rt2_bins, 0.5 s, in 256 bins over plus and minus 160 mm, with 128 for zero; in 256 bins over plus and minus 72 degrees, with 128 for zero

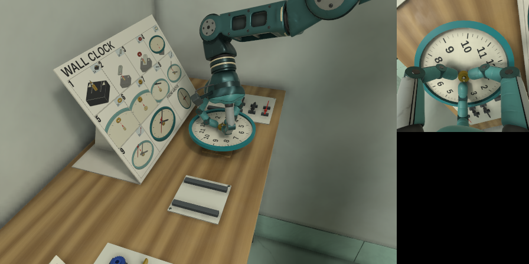R 396 368 910, -1 1 -100, 100 -1 -1, 22, tips 0 -19 136, 17 10 137, -16 9 136. Base. Camera -207 576 1354, 79 -19 -58, -24 -97 -2

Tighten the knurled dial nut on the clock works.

0 128 128 128 127 128 97 232 128 133 129 126 127 128 129 128 128 128 128 128
